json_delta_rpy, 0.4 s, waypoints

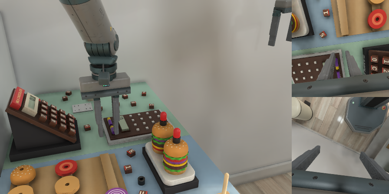R 316 -306 199, 0 0 -100, 0 100 0, 128. L 333 520 47, 0 0 -100, 31 95 0, 33. Base. Camera -257 807 460, 74 -52 -43, -58 -81 0

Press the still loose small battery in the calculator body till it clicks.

{"right": {"position": {"x": 0.6, "y": -0.3, "z": -0.2}, "rotation": {"roll": 0.1, "pitch": 0.0, "yaw": 0.0}}, "left": {"position": {"x": 3.4, "y": 0.1, "z": -11.8}, "rotation": {"roll": 0.1, "pitch": 0.0, "yaw": 0.0}}, "base": {"forward": -0.1, "left": 0.0, "turn_left": 0.0}}
